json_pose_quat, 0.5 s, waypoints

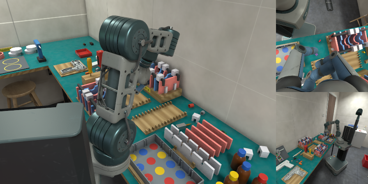R 286 -225 231, 12 40 -91, 87 -49 -10, 42, tips 0 -31 157, -14 0 131, 0 30 158, 23 0 97. Base. Camera -452 -162 699, 84 -13 -53, -15 -99 1
{"arm": {"position": [0.286, -0.225, 0.231], "rotation": [0.150, -0.849, -0.482, -0.155], "gripper": 0.042, "thumb": [0.000, -0.031, 0.157], "index": [-0.014, 0.000, 0.131], "middle": [0.000, 0.030, 0.158], "ring": [0.023, 0.000, 0.097]}, "base": [0.000, 0.000, 0.000]}

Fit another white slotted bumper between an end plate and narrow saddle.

{"arm": {"position": [0.287, -0.226, 0.230], "index": [-0.017, 0.000, 0.129], "ring": [0.023, 0.000, 0.098]}, "base": [-0.003, 0.001, -0.304]}
